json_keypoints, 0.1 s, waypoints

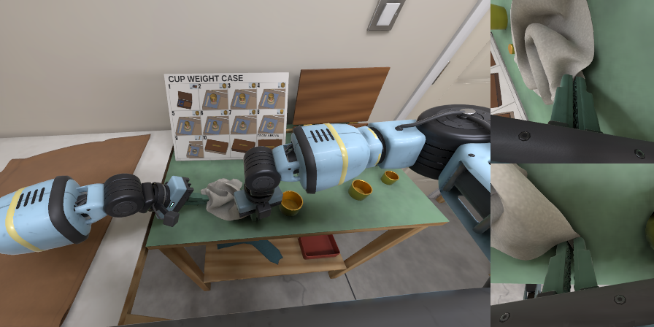R 421 -58 13, 2 0 -100, 25 -97 1, 6. L 481 96 25, 31 -67 -68, -29 61 -74, 2. Base. Camera 187 -7 486, 68 -6 -73, -8 -100 0
{"right": {"points": [418.8, -57.8, 132.8, 417.6, -45.5, 12.7, 424.0, -70.6, 12.9]}, "left": {"points": [443.8, 175.8, 106.4, 477.9, 102.5, 17.1, 484.3, 88.9, 33.4]}, "base": [0.0, 0.0, 0.000]}

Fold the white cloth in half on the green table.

{"right": {"points": [418.7, -57.1, 126.8, 416.4, -46.0, 6.8, 422.0, -68.2, 6.9]}, "left": {"points": [443.1, 175.5, 106.0, 478.4, 102.2, 17.3, 484.1, 89.9, 32.0]}, "base": [0.0, 0.4, 0.000]}
